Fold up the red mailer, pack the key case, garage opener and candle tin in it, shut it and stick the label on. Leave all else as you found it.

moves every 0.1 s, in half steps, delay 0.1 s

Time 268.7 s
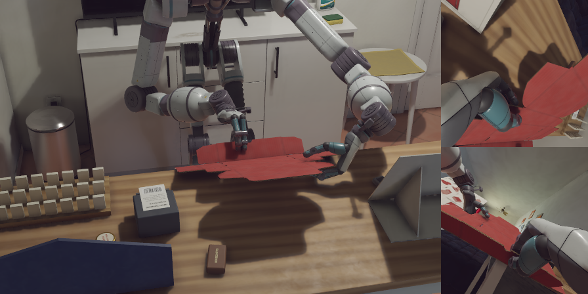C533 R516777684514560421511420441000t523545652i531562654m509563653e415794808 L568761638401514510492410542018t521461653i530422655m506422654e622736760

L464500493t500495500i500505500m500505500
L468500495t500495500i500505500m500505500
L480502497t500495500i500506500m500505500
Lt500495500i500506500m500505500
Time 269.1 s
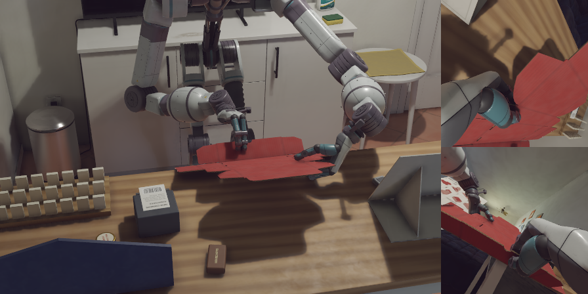C533 R516777684514560421511420441000t523545652i531562654m509563653e415794808 L561761637401514510492410543006t521455654i530428655m506428654e620737758

Lt500495500i500506500m500505500
Lt500495500i500505500m500505500
Lt500498499i500502499m500501500
Lt501485495i500510496m500503498
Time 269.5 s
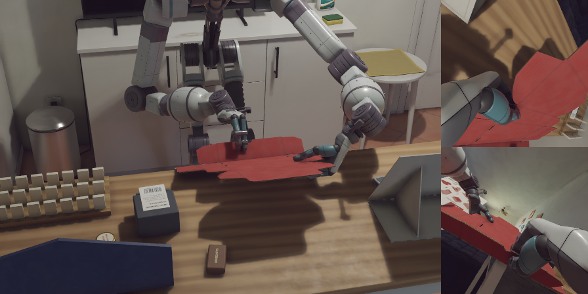C533 R516777684514560421511420441000t523545652i531562654m509563653e415794808 L562761636401514510492410543000t521453654i530433656m506432655e620737758

Lt503471487i499518491m501508495
Lt505463482i499524488m501511494
Rt503524491i497484493m498490495
Rt501509498i499495498m499497499 Li500524489m501511494
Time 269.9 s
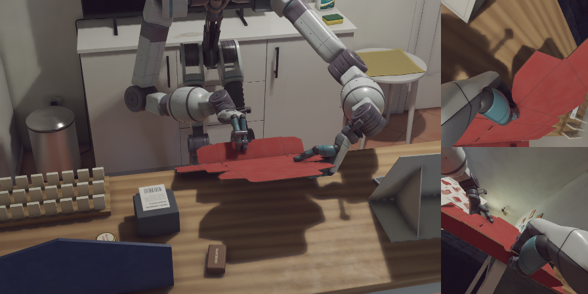C533 R516777684514560421511420441000t523545652i531562654m508563653e415794808 L561761637401514510492410542000t521450653i529433654m506433654e620737758

Rt501500500i502500500m501500500
Rt501500500i504501500m502501500
Rt501500499
Rt500500499i500501499m500501499
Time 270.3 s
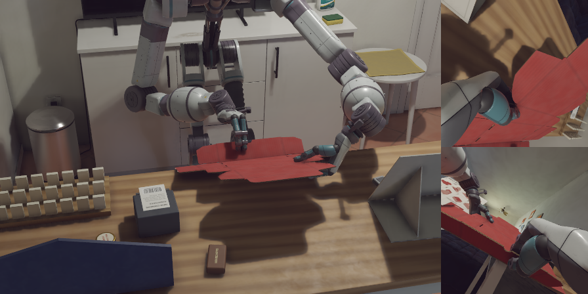C533 R516777684514560422511420441001t523543653i532564654m509565654e415794808 L562761636401514510492410542000t522450653i529433655m507433654e620737758

Rt500498500i500503500m501503500
Rt500493500i500510500m500511500
Rt499489501i499516501m499514501
Rt499489501i499516501m498514501
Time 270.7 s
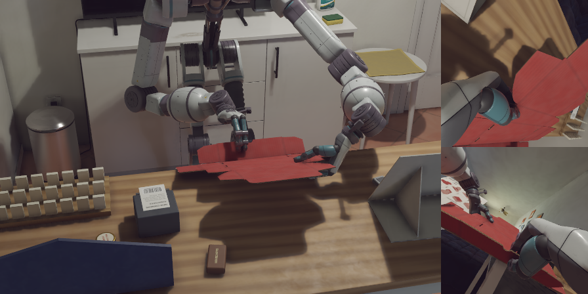C533 R516777684514560422511420441017t522536652i531574654m509575654e415794808 L562761636401514510492410542000t522450653i529433655m507433654e620737758

Rt499490501i499513501m498512501
Ri499507500m498508500
Rt500498500
Rt500501500
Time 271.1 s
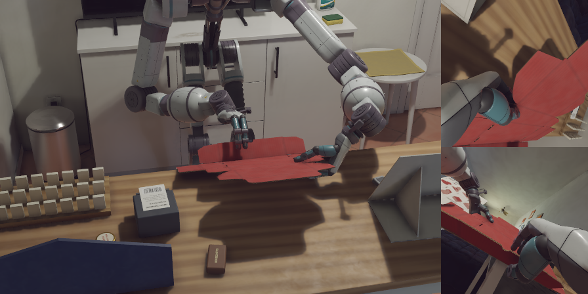C533 R516777684514560422511420441039t521528653i530586655m506587654e415794808 L562761636401514510492410542000t522450653i529433655m507433654e620737758

Rt500502500
hold
R500498502
R498488514
R495478530
R493470540
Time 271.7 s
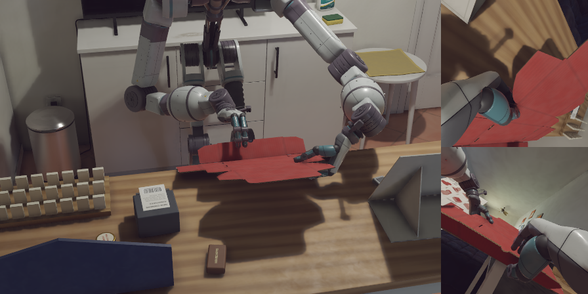C533 R516776686514560422511420441037t521529653i530586655m506587654e415794809 L562762636401514510492410542000t522450653i529433655m507433654e620737758

R495466538502498502500e484496510
R501464522506494506500e477490477
R506464500512486512500e468484435
R515464476521476517500e461474383
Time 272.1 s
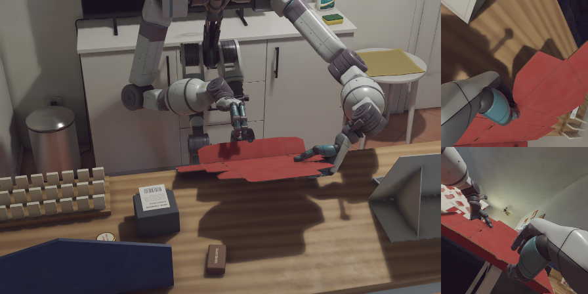C533 R516768692515563424515422439037t521529653i530586655m506587654e412792810 L562761637401514510492410543000t522450653i529433655m507433654e620737758

R521462459527470523500e459456341
R525460449531466527500e477448337
R524460445531464529500e508454358
R527468449527460531500e516454371
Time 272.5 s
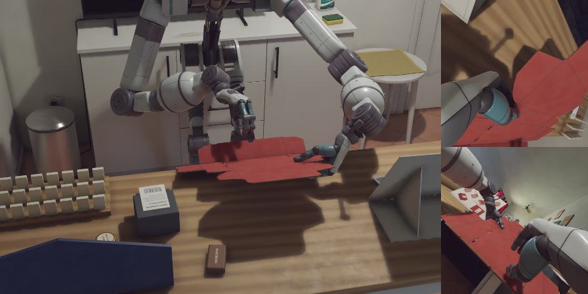C533 R520762684516579441541440432037t521529653i530586655m506587654e405785781 L561761636401514510492410542000t522450653i529433655m507433654e620737758

R529484451519456535500e496434370
R525500453513454538500e480416373
R521512455507452538500e477412387
R521518459505452538500e485416400 L500500500
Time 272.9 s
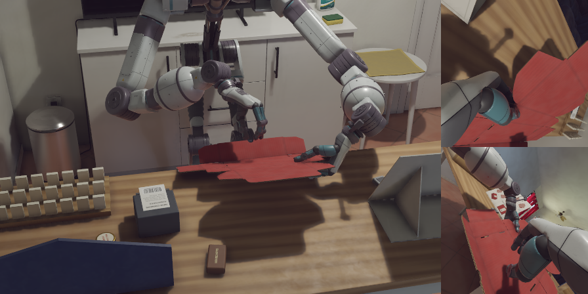C533 R525760675509589455574464444037t521529653i530586655m506587654e406772755 L562761636401514510492410542000t522450653i529433655m507433654e620737758

R523520459503452538500e499420408
R521522461503456534500e510432424
R517526467503466526500
R511526474502480516500
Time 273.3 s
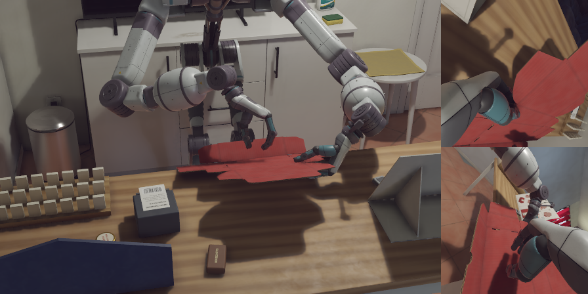C533 R529766666498591458596490473037t521529653i530586655m506587654e406754733 L562761636401514510492410542000t522450653i529433655m507433654e620737758

R507526480502490508500
R504520486
R500512494
hold
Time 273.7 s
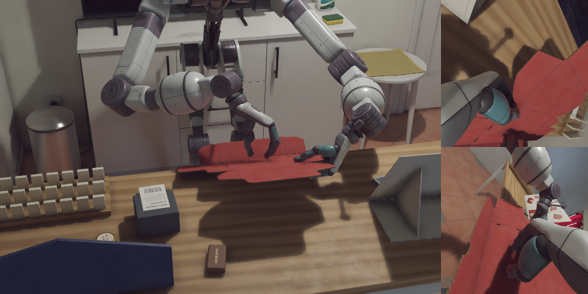C533 R530770663497591459597494478037t521529653i530586655m506587654e408753732 L562761636401514510492410542000t522450653i529433655m507433654e620737758

hold
hold
R502504496 L500506500488500498500
R502510494 L500512502476502495500
R502512494 L500516504470502493500
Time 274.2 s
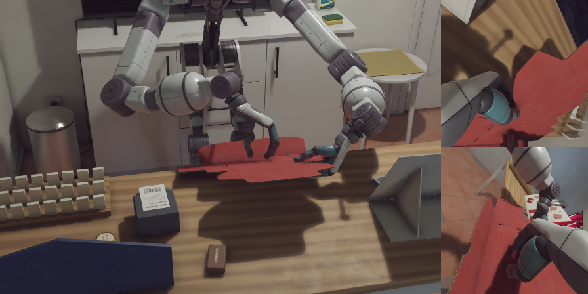C533 R530770663497591459597493477037t521529653i530586655m506587654e408753732 L562762636402515509491411545000t522450653i530433655m507433654e620738759

R502512494 L500514502470502491500i499526487m500510495
R502512494 L498516502470502491500
R500514494i500501500 L498516502468504493500
R500516492 L498520504468504493500t503466484m500508497e509522530
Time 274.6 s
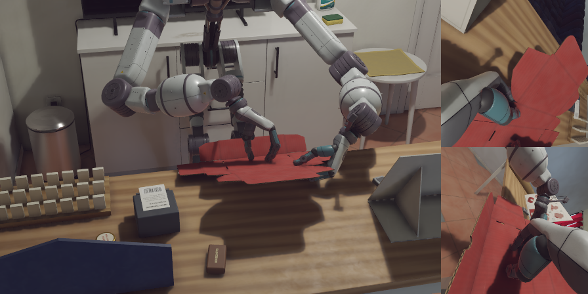C533 R530772662497591459597493478037t521529653i530585654m506587654e408754732 L562765637403524507486426566000t524449653i530431655m507435653e622743766

R500520490i500503501 L498518504468504493500
R500522490i500504501 L496512510464502491500
R498528488i500505501 L494506514460502489500t501467484i498530486m500505497
R496532488i500506501 L495500520454502489500
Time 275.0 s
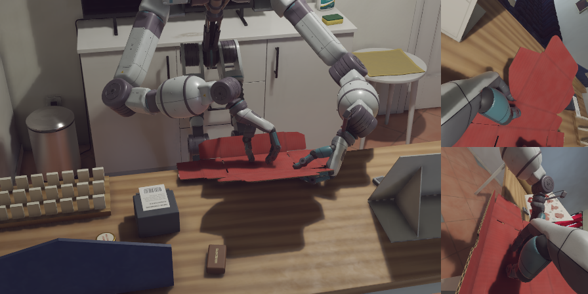C533 R531774661498591459597492478036t521529653i530583654m506587654e408754733 L562768637405530503484442580000t525449653i530430656m506436653e624747771

R498536488i500506501 L493496524450502489500
R498536488 L493494524450502487500
Ri500505501 L493494522450502487500t501468484m500508495
L495498522448502488500
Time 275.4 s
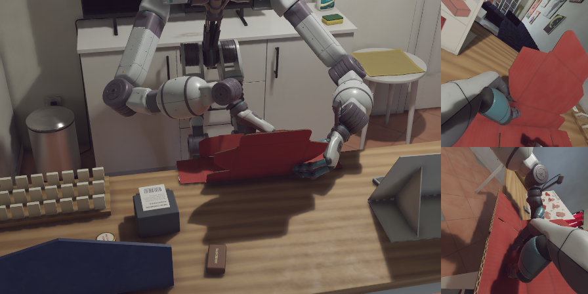C533 R531775661496591459597494477036t521530653i530586654m506587654e409754733 L561767642408538491480475595000t524449653i531431655m506434654e626755784

R498532488t500498501 L495500522448502488500
Ri500504501 L493500522448502490500
Rt500497501 L493504522450502489500
L493508524450500487500
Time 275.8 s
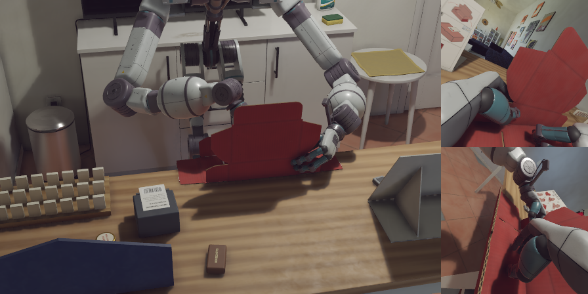C533 R531775660496591459597494477036t520530653i529587654m506587654e409754732 L560767647412541475481518596000t523449653i531432655m505434654e620767798

Rt502497501 L495510524448500488500
Ri501504501 L493512524448500488500
L495514520454500487500
Rt503496501i501503501 L496510512470500491500
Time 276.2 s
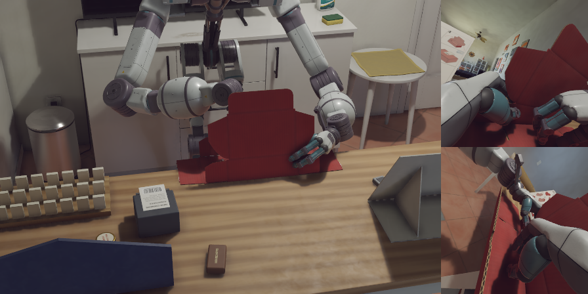C533 R531775660496591459597494477036t520530653i529587655m506587654e409754732 L559768651416537461483550585000t523450653i531432655m505434654e608778805

hold
R498530492500500498500 L498504496
Rt503496502
Rt503496502
